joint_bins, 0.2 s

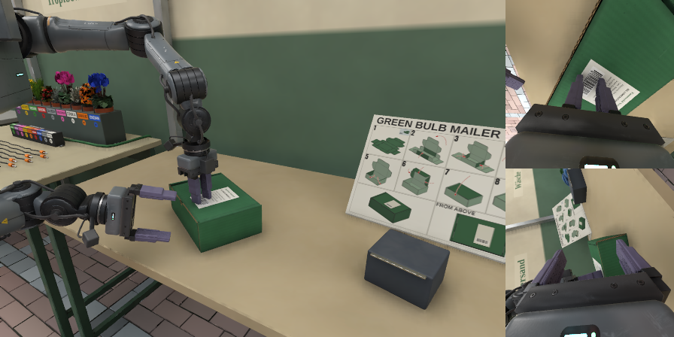R joints -23 23 -52 122 65 -10 -92, 368 -169 114, 96 -16 -24, -24 4 -97, 94. L joints 91 -4 -115 78 -66 6 116, 459 -54 94, 1 1 -100, 84 55 1, 26. Torso joints 460. Base. Camera 374 -795 458, 28 89 -37, 95 -31 -3

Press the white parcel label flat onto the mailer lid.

128 128 128 128 128 128 128 254 129 129 129 130 127 128 129 70 128 128 128 128
